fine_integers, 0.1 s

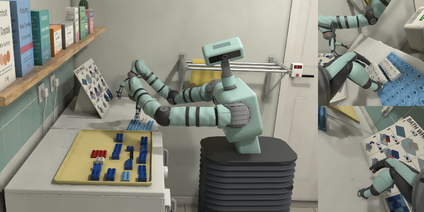R 639 -416 926, -1 0 -100, 86 51 -1, 64, tips 13 1 104, 18 78 105, 3 78 105. L 551 -135 911, 0 1 -100, 12 99 1, 40, tips 13 -4 105, 12 -74 106, 5 -38 53. Base. Camera 497 1695 1527, -3 -95 -30, -100 2 4
63949,-41558,92557,-15522,-27238,40,6411,1304,84,10405,1811,7752,10549,328,7759,10522,55084,-13489,91111,-1905,-31312,-109,3957,1289,-363,10478,1241,-7409,10558,524,-3751,5331,0,0,0

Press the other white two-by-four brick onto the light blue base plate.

63967,-41425,92606,-15515,-27245,50,6432,1232,35,10388,1807,7746,10552,329,7739,10522,55167,-13780,90342,-1989,-31400,-71,2456,1343,-2374,10367,1376,-5459,10448,525,-3709,5356,0,11,-2
